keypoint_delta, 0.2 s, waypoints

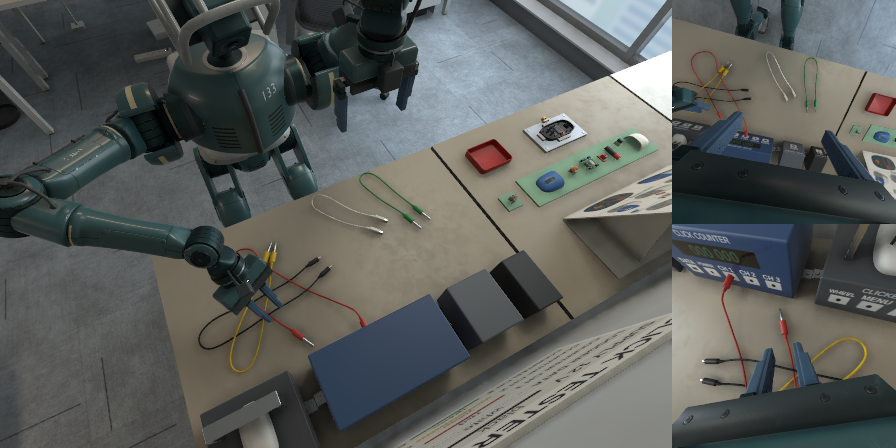R -142 728 201, 48 82 -33, -56 0 -83, 27. L 62 427 468, 0 100 0, 90 0 44, 110. Base. Camera 813, 0 87 49, 100 0 0

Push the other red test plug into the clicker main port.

R513517491499502500499502500 L500500500 B500500500
